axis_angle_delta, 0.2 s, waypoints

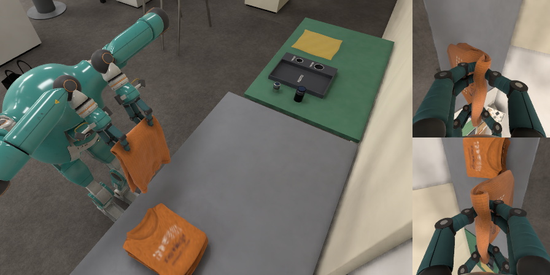R 486 -59 325, 64 4 -77, -77 1 -64, 2, tips 0 -9 143, 12 10 145, -12 10 145. L 484 58 328, 64 -6 -77, 77 3 64, 3, tips 0 9 143, 12 -10 144, -12 -10 144. Base. Camera 970 -345 1000, -34 53 -78, 84 54 0

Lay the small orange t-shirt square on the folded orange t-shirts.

right position: 0.0 0.0 0.0; rotation: 0.51 -0.86 0.03 0.6; gripper: 0.0; thumb: 0.0 2.1 -1.2; index: 0.0 -1.7 -0.7; middle: 0.0 -1.6 -0.7
left position: 0.0 0.0 -0.1; rotation: -0.11 -0.99 0.12 0.8; gripper: 0.0; thumb: 0.0 -2.0 -1.1; index: 0.0 1.6 -0.7; middle: 0.0 1.6 -0.7
base: 0.0 -3.2 0.1
